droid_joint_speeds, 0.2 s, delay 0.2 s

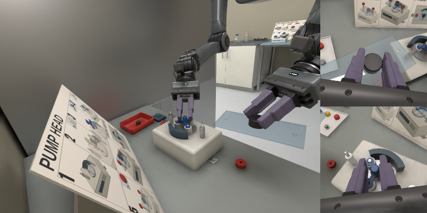R joints 11 -11 -5 75 -24 -37 169, 616 5 944, 65 50 -57, 61 -79 0, 24. L joints 12 -13 30 92 -52 -51 173, 606 213 1003, 73 -38 -57, -47 -88 0, 33. Torso joints 583. Base. Camera 963 338 1199, -55 -73 -41, -76 64 -12

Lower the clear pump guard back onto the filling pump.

[-0.01, -0.01, 0.01, 0.17, -0.02, -0.19, 0.04, 0.56, 0.00, 0.00, 0.00, 0.00, 0.00, 0.00, 0.00, 0.74, 0.000, 0.000, 0.000, 0.00]
